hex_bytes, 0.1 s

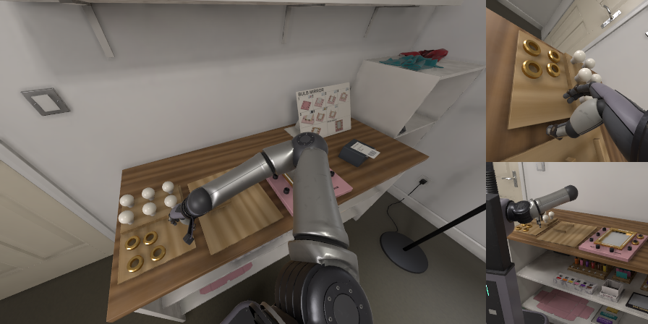R -203 539 262, 1 100 1, -95 0 32, 57, tips 13 4 105, 20 74 106, 5 74 106, -8 34 55. Base. Head -40 43. Camera 599, 0 68 73, 100 0 0

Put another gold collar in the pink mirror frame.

8F187A8138008077F54A8800800800800800800800800800800800800800800800800800
